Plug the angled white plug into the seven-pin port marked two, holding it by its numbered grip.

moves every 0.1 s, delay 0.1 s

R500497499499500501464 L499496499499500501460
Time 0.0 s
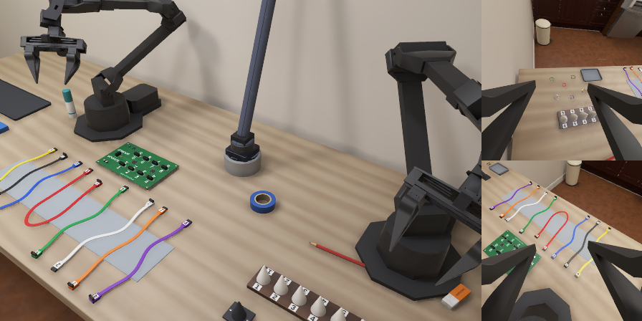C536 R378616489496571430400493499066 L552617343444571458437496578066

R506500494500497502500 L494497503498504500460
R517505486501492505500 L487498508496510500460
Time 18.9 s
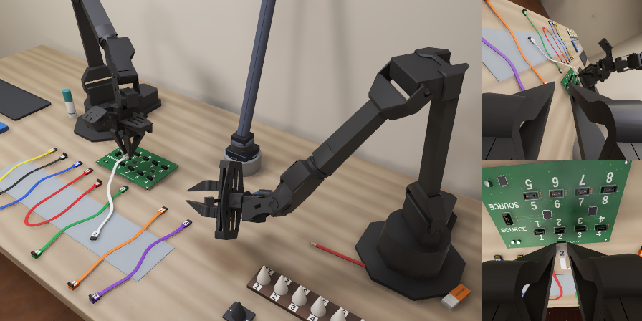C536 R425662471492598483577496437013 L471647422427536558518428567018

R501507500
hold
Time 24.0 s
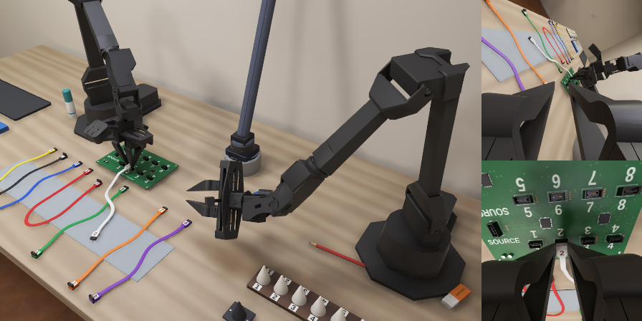C536 R424669472493599486578497437013 L471647422427536558518428567018

hold
hold
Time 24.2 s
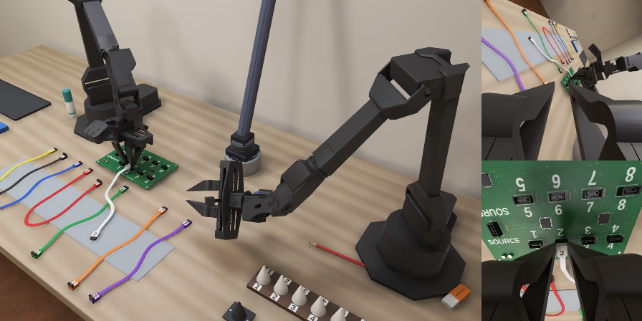C536 R424669472493599486578496437023 L471647422427536558518428567018

hold
R502495497499500500500
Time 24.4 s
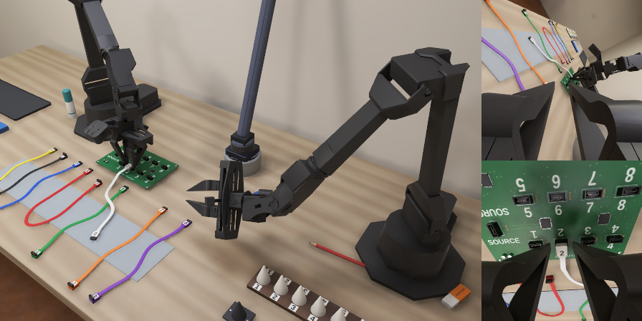C536 R424669472493599486578496437028 L471647422427536558518428567018

R502489495
R503481493497500498500
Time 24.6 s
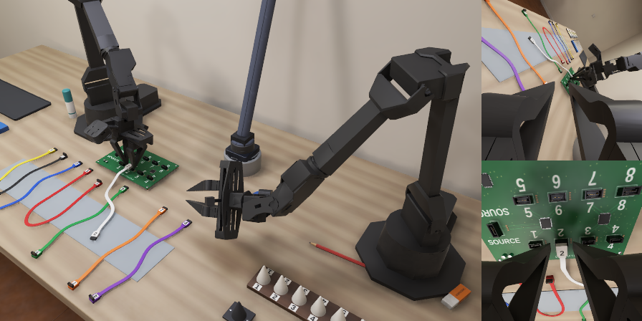C536 R424668472492599486578497437028 L471647422427536558518428567018

R505470492
R505460492
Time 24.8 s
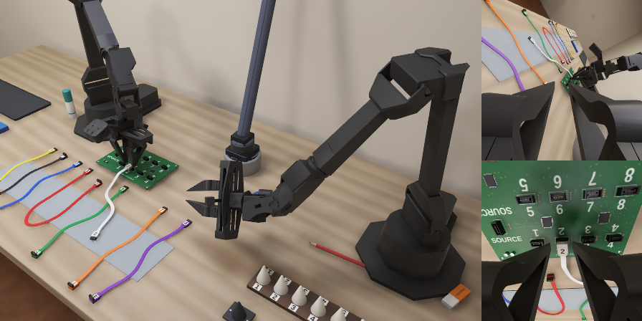C536 R424666471493599486578497438028 L471647422427536558518428567018

R503450494
R501444495
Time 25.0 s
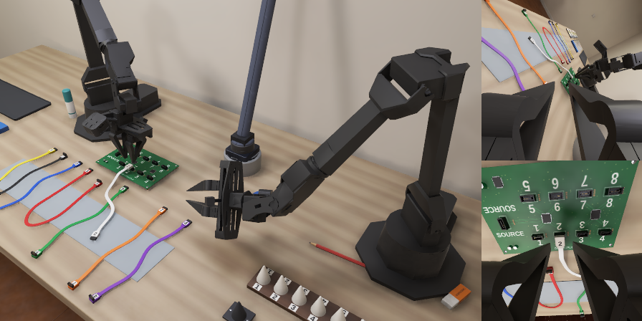C536 R425660471493599485578496438028 L471647422427536558518428567018

R501446496
R501454497
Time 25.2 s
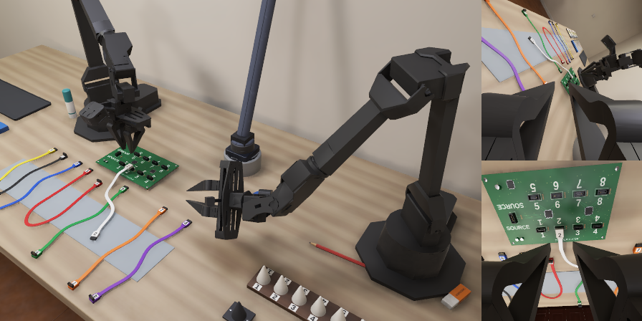C536 R425652471493599485578496438028 L471647422427536558518428567018

R501468497
hold
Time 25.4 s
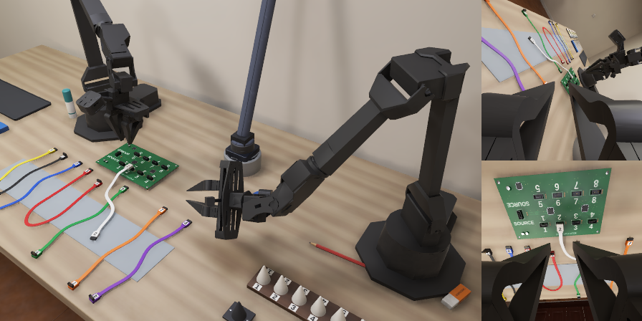C536 R425647471493599485578496438028 L471647422427536558519428567018

hold
hold
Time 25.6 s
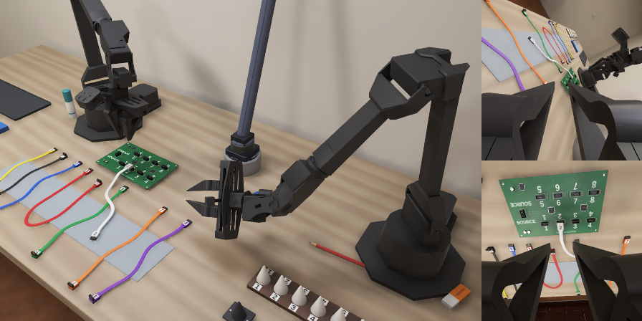C536 R425646471493599485578496438028 L471647422427536558519428567018

hold
hold
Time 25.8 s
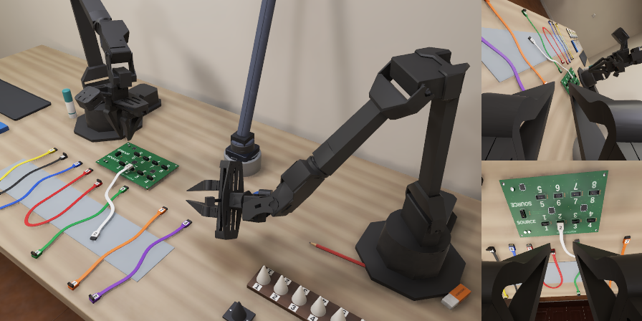C536 R425646471493599485578496438028 L471647422427536558519428567018

hold
hold
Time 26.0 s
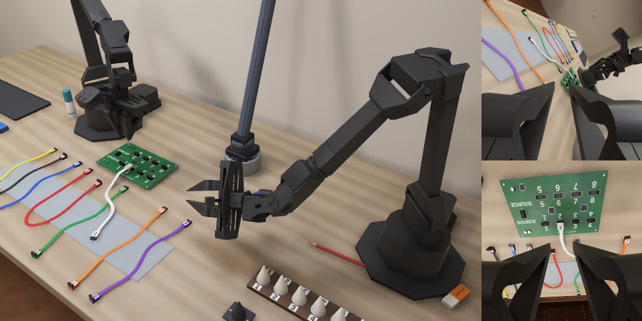C536 R425646471493599485578496438028 L471647422427536558519428567018

hold
hold
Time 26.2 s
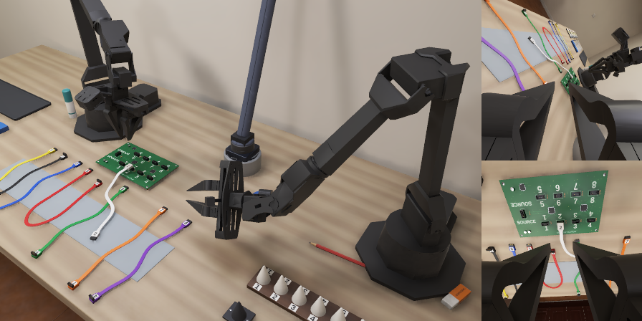C536 R425646471493599485578496438028 L471647422427536558519428567018

hold
hold
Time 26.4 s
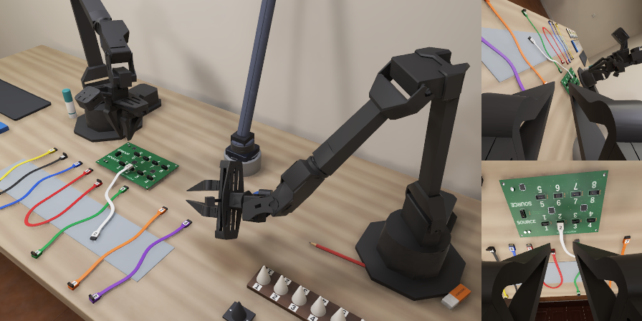C536 R425646471493599485578496438028 L471647422427536558519428567018

done
